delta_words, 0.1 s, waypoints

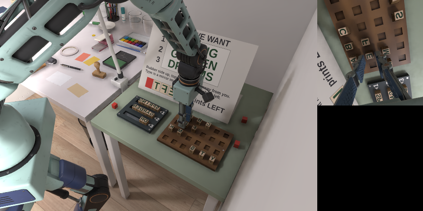R 92 625 547, 1 100 -1, -55 0 -83, 28. Base. Camera 673, 0 71 70, 100 1 0

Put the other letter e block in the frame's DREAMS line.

R right 1 down 5 tipaway 0 B500500500
